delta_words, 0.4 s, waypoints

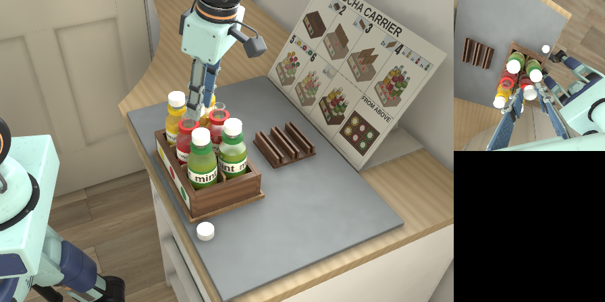R -47 498 665, -17 98 7, -42 -1 -91, 32. Base. Camera 738, 0 68 73, 100 0 0

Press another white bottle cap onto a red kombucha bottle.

R left 15 down 15 away 26 tipaway 1 close 12 B500500500
